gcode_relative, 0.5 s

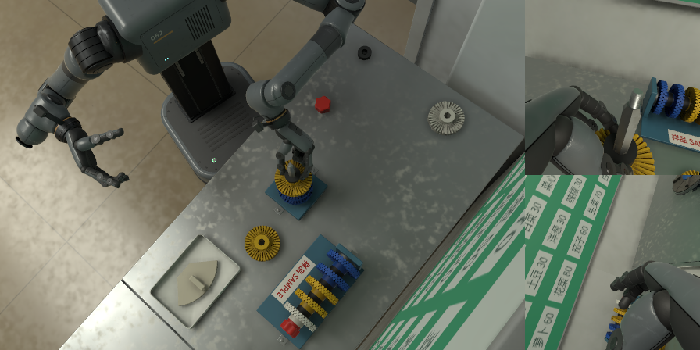R 380 -306 390, 64 77 6, 74 -59 -34, 92, tips 17 -13 122, 29 106 124, 6 86 123, -17 93 122. L 575 32 155, 42 -52 -74, -71 -70 9, 23, tips 18 -18 124, 26 -70 125, 6 -45 63, -14 -43 56. Base. Camera 978 -137 1534, -31 7 -95, 55 82 -12

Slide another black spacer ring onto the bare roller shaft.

T1 G91 G1 X0.0 Y0.0 Z0.0 A0.0 B0.0 C0.0 S71.3
T1 M100 (index) 0.0 -1.0 0.0
T1 M100 (middle) 0.0 -15.9 -35.1
T1 M100 (ring) 2.5 -29.6 -47.1
T2 G91 G1 X0.0 Y0.0 Z0.0 A0.0 B0.0 C0.0 S7.7
